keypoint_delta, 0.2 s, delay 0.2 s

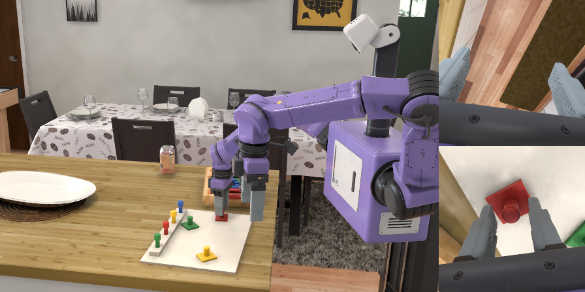R 20 713 1585, 0 100 0, -36 0 -93, 39. L 81 454 1030, 0 100 0, 13 0 -99, 94. Base. Camera 757, 1 29 96, 100 -2 0

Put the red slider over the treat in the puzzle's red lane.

R501504500486500465513500538 L500500500 B500500500
